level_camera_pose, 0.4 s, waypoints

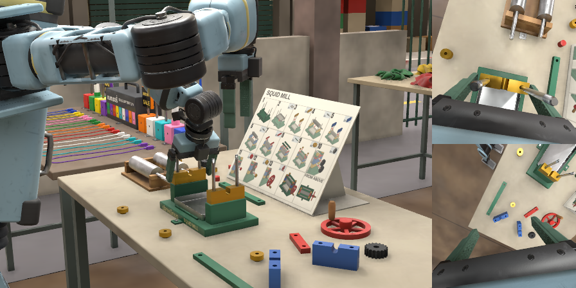R 38 226 1207, 0 100 0, 28 0 96, 110. L -79 452 1602, -21 90 37, 87 0 49, 106. Base. Camera 544, 0 23 97, 100 2 0
R510557552500600500528500596110 L480613650479590537587500549106 B500500500

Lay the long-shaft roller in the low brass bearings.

L480600651479590537587500549106
